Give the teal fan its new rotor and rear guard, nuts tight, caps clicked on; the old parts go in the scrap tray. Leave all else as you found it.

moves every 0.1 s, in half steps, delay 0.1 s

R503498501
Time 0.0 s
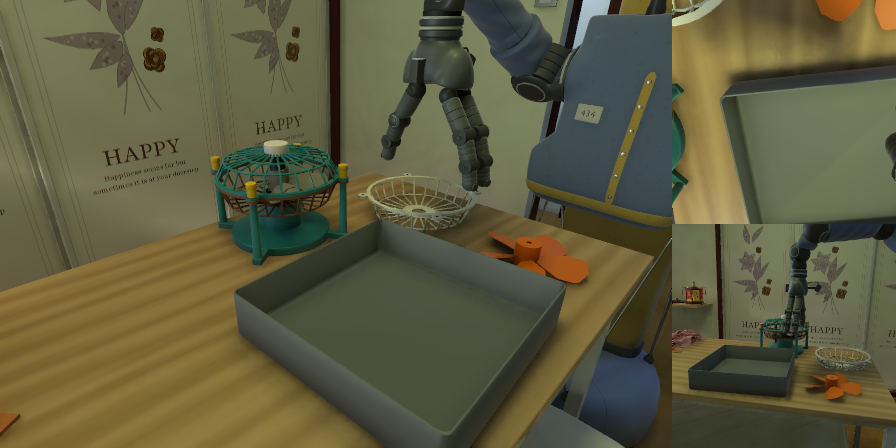C526 R537547407500600500561500421152t500408677i515590678m485590678e547443517

E490503
E466510
E437519
E417525
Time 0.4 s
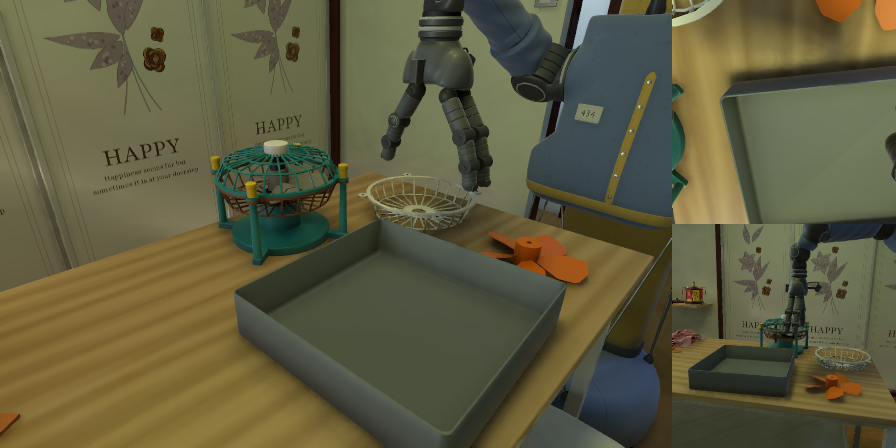C526 R537547408500600500561500421152t500408677i515590678m485590678e547443517

E419525
E442518
R503496500
hold
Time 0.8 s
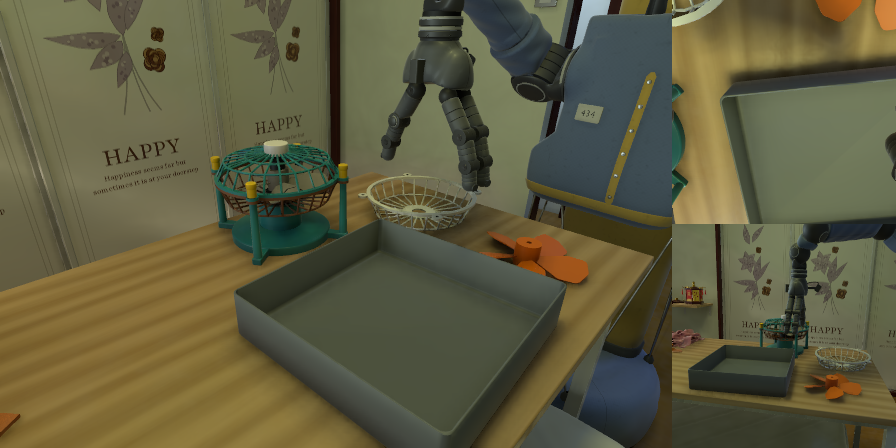C526 R537547408500600500561500421152t500408677i515590678m485590678e547443517

hold
hold
hold
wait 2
B502495504
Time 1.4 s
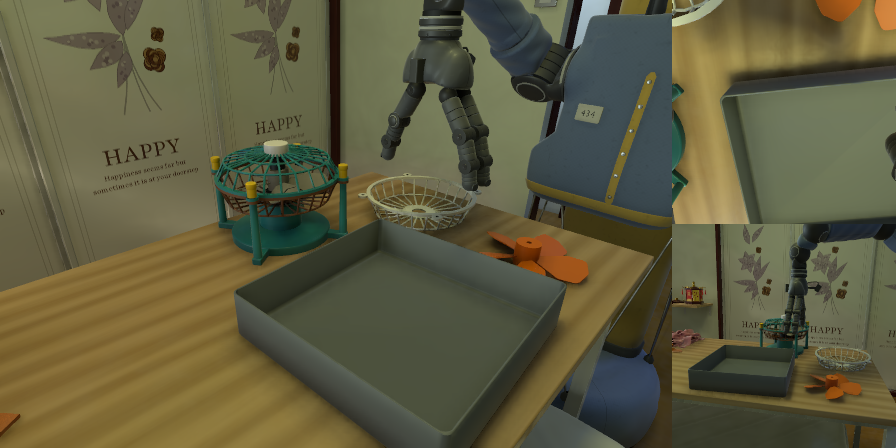C526 R537547407500600500561500421152t500408677i515590678m485590678e547443517

B507485511
B513474520
B519464528
B524455535
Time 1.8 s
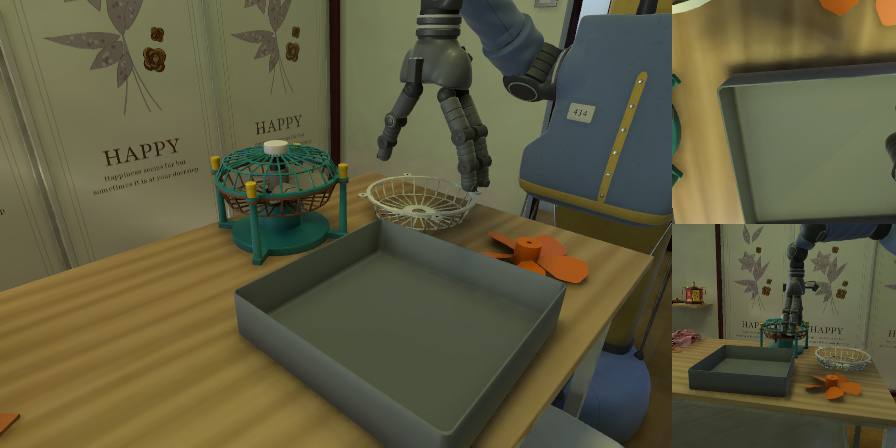C526 R535547405500600500564500423152t500408677i515590678m485590678e542443516

B528448541
B530444544
B531442546
B531442545
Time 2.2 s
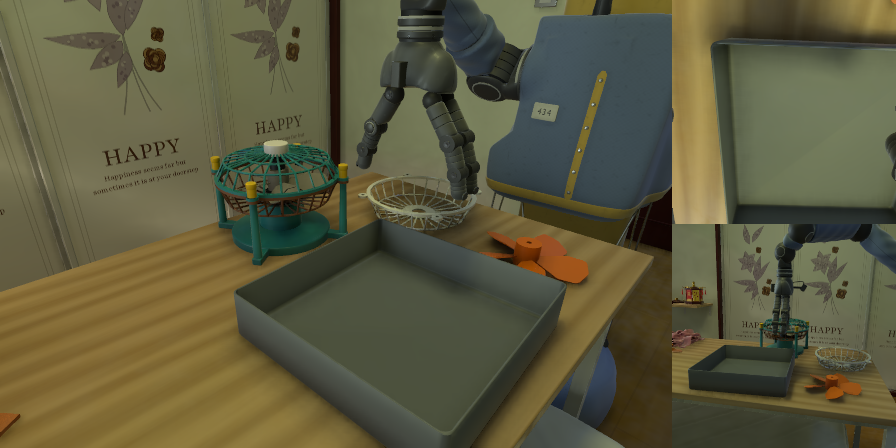C526 R527547396500600500572500431152t500408677i515590678m485590678e523443507

B529445543
B526450539
B522458533
B518467526
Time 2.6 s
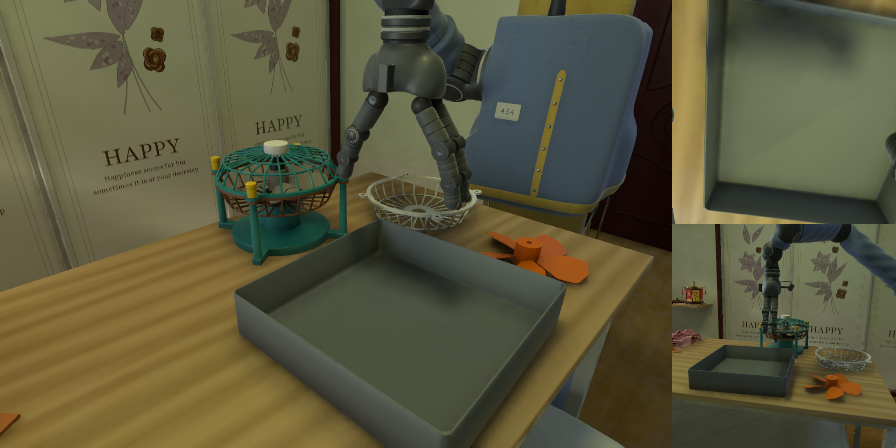C526 R522547386500600500580500440152t500408677i515590678m485590678e504443496

B512477517
B505489508
hold
hold
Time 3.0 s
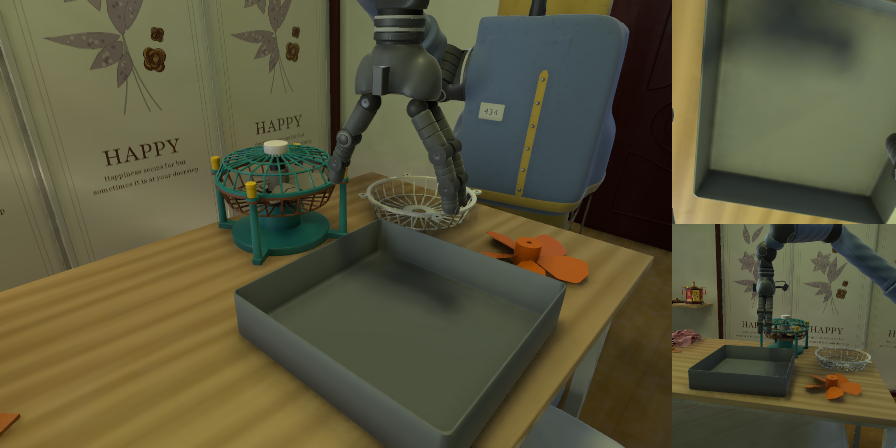C526 R520547383500600500583500444152t500408677i515590678m485590678e495443490

hold
hold
hold
hold
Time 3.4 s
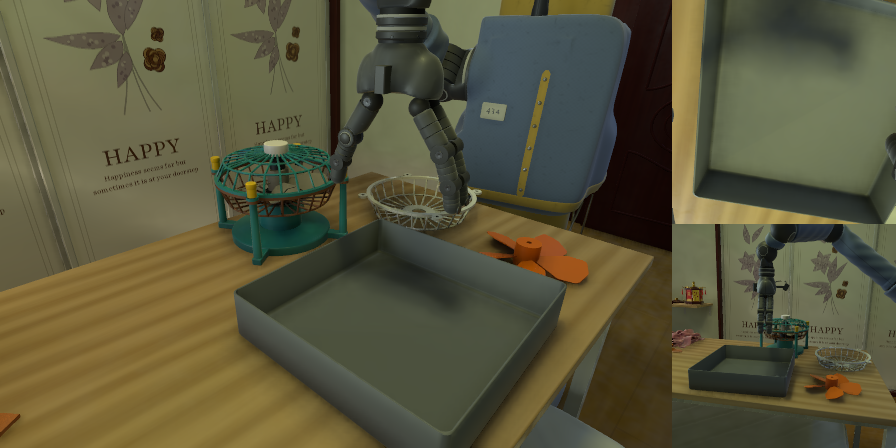C526 R520547383500600500583500444152t500408677i515590678m485590678e495443490

hold
hold
hold
hold
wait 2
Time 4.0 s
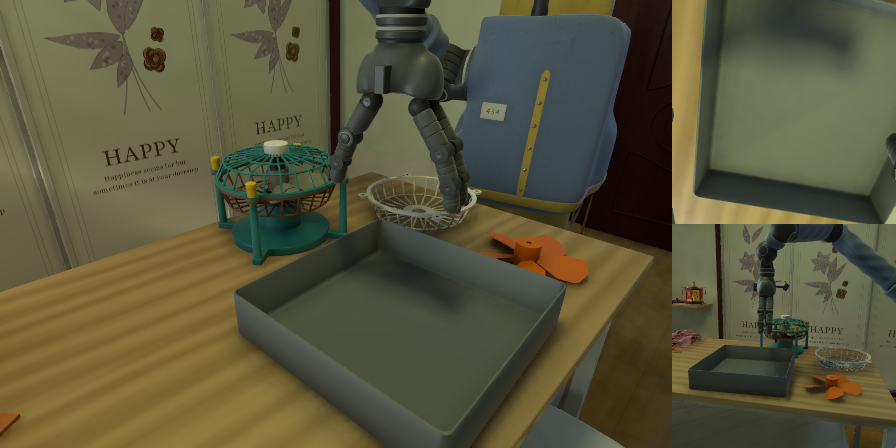C526 R520547383500600500583500444152t500408677i515590678m485590678e495443490

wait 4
R481492518500512500500t500502500i500498500m500498500
R458484537500524500500t500511500i500489500m500489500
R433474557499536498500t500512500i500488500m500488500e461488563
R421470568499542498500t500510499i500489499m500489499e465476577
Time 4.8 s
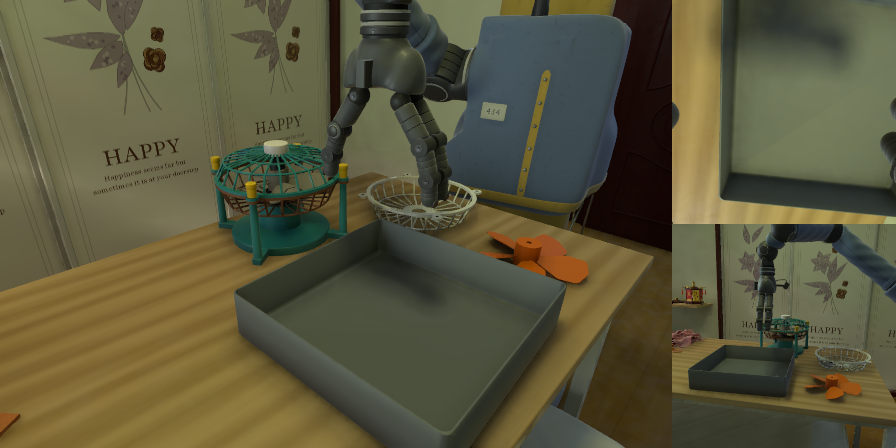C526 R514545388500600499576499435145t500415677i515583679m485583679e491443494

R415466573499548498500t500508499i500490499m500490499e457484581
R414468572500550497500t500506500i500489500m500489500e449500580
R411472571500550497500t500506500i500488500m500488500e447508578
R411476574500548497500t500506500i500488500m500488500e461496580
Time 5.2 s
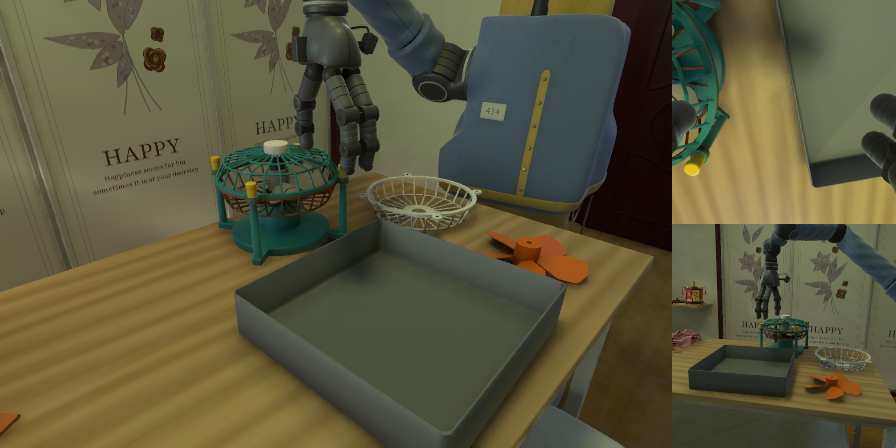C526 R496539403502600498549497413122t500425677i515569678m485569678e482440512

R411478577500548500500t500507500i500488500m500488500e473488581
R412480576500550500500t500508500i500488500m500488500e470498581
R411490577500552500500t500509500i500488500m500488500e460516578
R406496575499550498500t500509500i500488500m500488500e456526576
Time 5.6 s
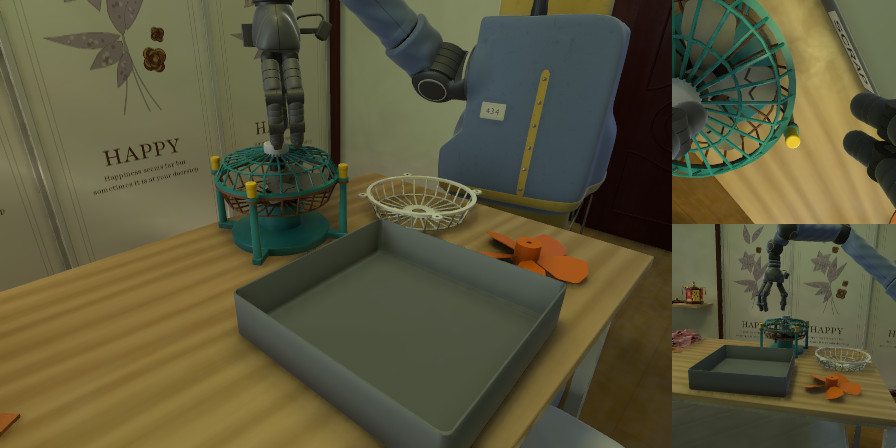C526 R477536419503600496515496401098t500434677i515555678m485555678e475439531

R408500574499550498500t500509500i500488500m500488500e458528575
R411504577500550500500t500509500i500488500m500488500e461530573
R414514575498550501500t500510500i500488500m500488500e461536570
R415522573498548501500t500510500i500488500m500488500e461540570
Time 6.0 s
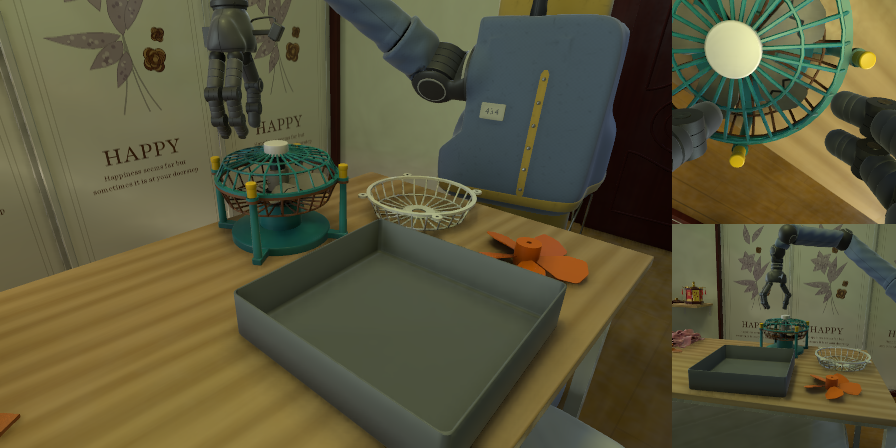C526 R457537435502600494478494403073t500445677i515541678m485541678e466444548

R422524565498544501500t500512500i500488500m500488500e466538560
R434522555498538501500t500512500i500488500m500488500
R456520541501526502500t500512500i500495500m500495500
R474520526501516502500t500512500i500495500m500495500
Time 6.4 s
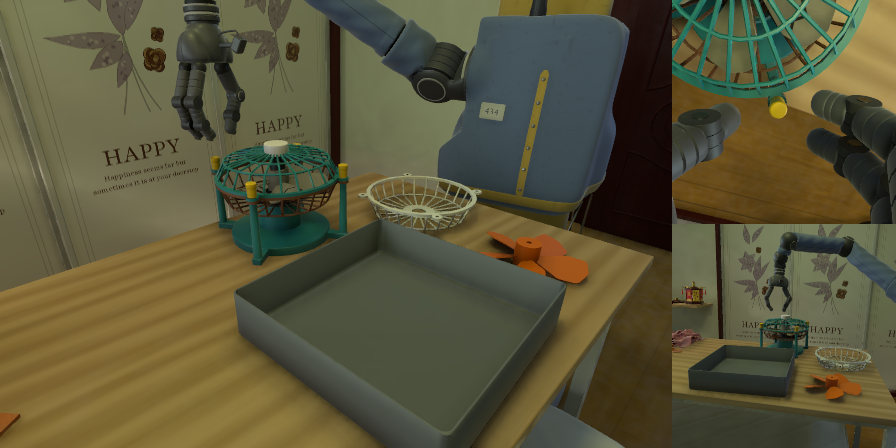C526 R441542447501600491450493414045t500459677i515527678m485527678e459452562

R492512509t500512500i500497500m500497500
R500502503t500505500i500499500m500499500
Rt500508498i500492498m500492498
Rt500504500i500499500m500499500
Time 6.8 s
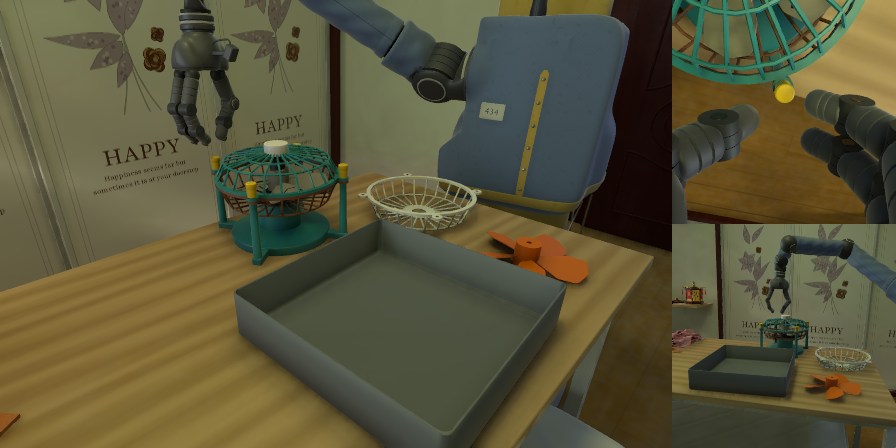C526 R439545450500600492446493416031t500470677i515524678m485524678e457454564

Rt500507498i500495499m500495499
Rt500515495i500490497m500490497
R504496499t500501501i500502501m500502501
R506494501
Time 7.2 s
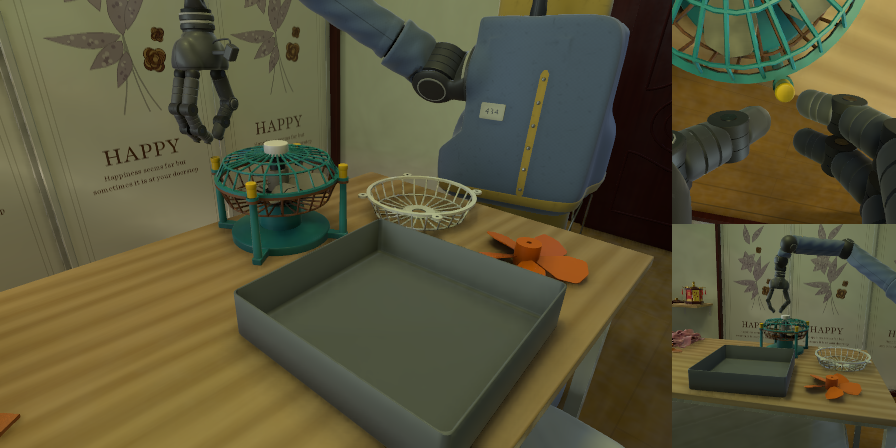C526 R439545450500600492447493416011t500482673i515516676m485516676e457454564

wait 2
R503496500
Rt500499500i500501500m500501500
R504508499
R505530496
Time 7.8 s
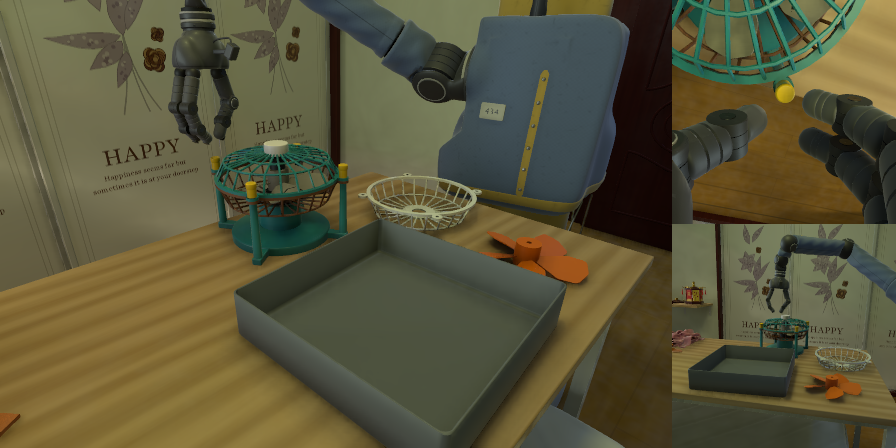C526 R439544450500600492447493416024t500476677i515522678m485522678e458454564

R503544495e488520494
R503542497498502501500
R503534500
R504528502
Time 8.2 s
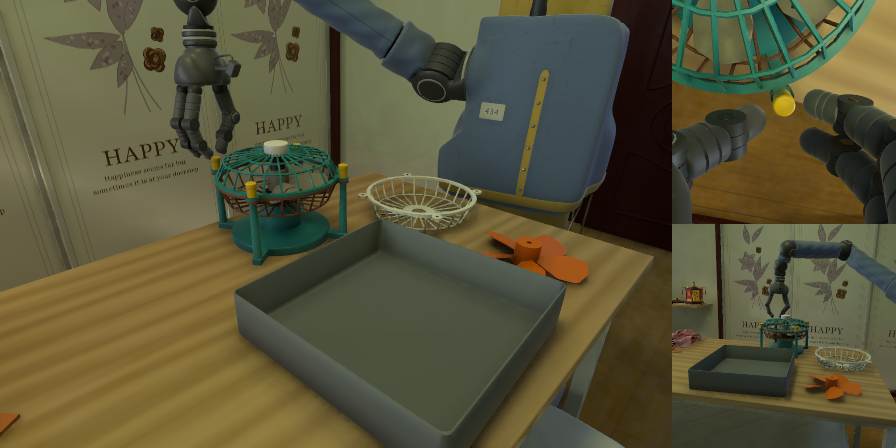C526 R439552449500600492446493416025t500476677i515523678m485523678e456457564

R503520500500500500500
R503508500
R503500500
Rt500505500i500495500m500495500
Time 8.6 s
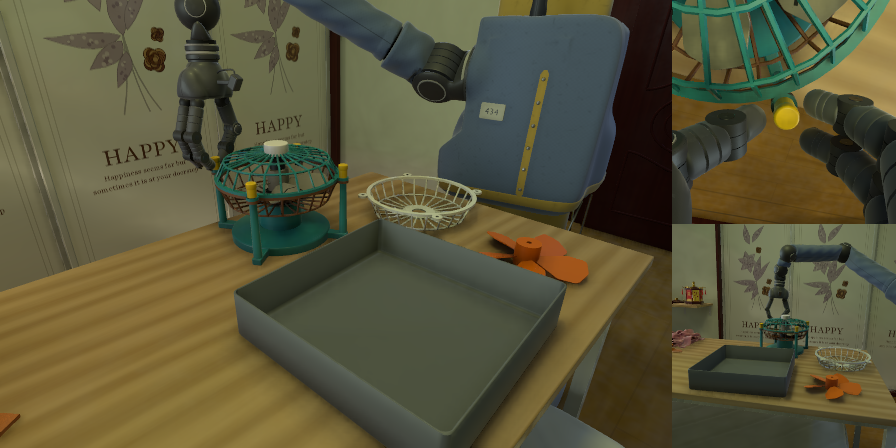C526 R439557449499600492446493416025t500475677i515523678m485523678e454460564

Rt500506500i500494500m500494500
Rt500506500
Rt500506500i500494500m500494500
Rt500506500i500494500m500494500
